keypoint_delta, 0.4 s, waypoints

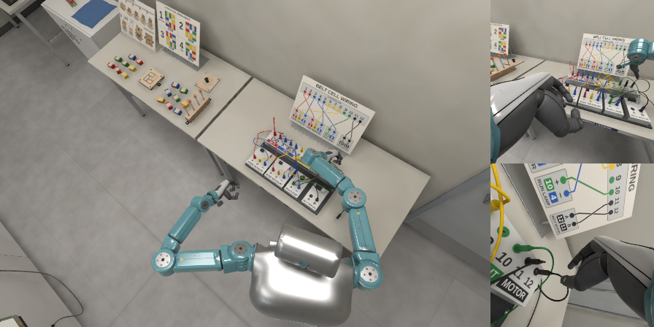R 300 1417 574, 46 81 -36, 68 -7 73, 9, tips 16 29 125, 15 64 125, 6 43 74. L -203 1326 425, 71 71 -5, -7 0 -100, 9, tips 18 -30 106, 18 -64 108, 6 -43 74. Base. Camera 2387, -12 91 39, 99 13 0

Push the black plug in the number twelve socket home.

R497489500510495499503496494t500500500i500500500m500500500 L500500500500501505500501496t500500500m500500500 B500500500
